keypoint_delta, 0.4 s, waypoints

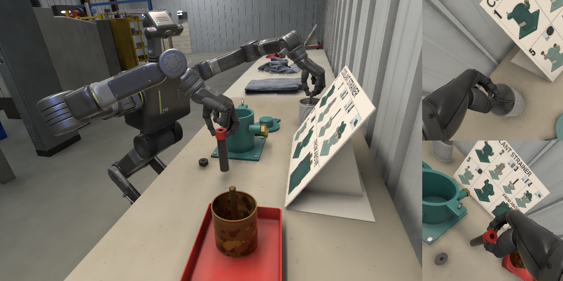R 1 282 643, 0 100 0, 99 0 -14, 25, tips 16 25 124, 25 64 126, 7 65 125, -10 43 56, -22 42 51. L 378 302 990, 0 100 0, -78 0 62, 6, tips 15 -35 124, 24 -54 125, 6 -58 125, -10 -40 66, -21 -39 59. Base. Camera 436, -4 43 90, 99 10 0

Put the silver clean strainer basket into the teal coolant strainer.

R500499500515499498485499502t504532488i496480492m499486494r500499500l501499501 L500497500504500496495499503t501487496i498505498m500507498r500500495l501499496 B500500500
